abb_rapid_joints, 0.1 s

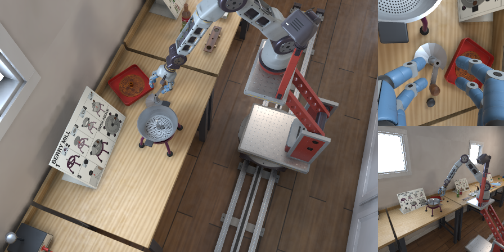R joints -32 35 115 4 4 27, 656 325 203, 36 23 -90, 93 -2 37, 44, tips 19 -30 147, 18 30 147, -18 31 147, -18 -30 147. Torso joints 596. Base. Camera 156 1130 1703, 17 -39 -91, -94 -35 -2
MoveAbsJ [-32.4,35.5,115.4,4.1,3.7,27.1], vmax, fine, tool0;
g_MoveTo 43.9;
Set_thumb [18.8,-30.0,146.6];
Set_index [18.4,29.9,147.1];
Set_middle [-18.4,30.7,146.7];
Set_ring [-18.4,-30.2,146.7];
Set_torso [595.8];
Set_base [0.0,0.0,0.0];

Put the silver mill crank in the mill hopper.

MoveAbsJ [-30.9,39.5,107.1,-1.9,17.1,37.3], vmax, fine, tool0;
g_MoveTo 44.0;
Set_index [18.4,30.0,147.0];
Set_middle [-18.4,30.3,146.6];
Set_ring [-18.4,-30.0,146.6];
Set_base [0.0,-0.3,0.0];
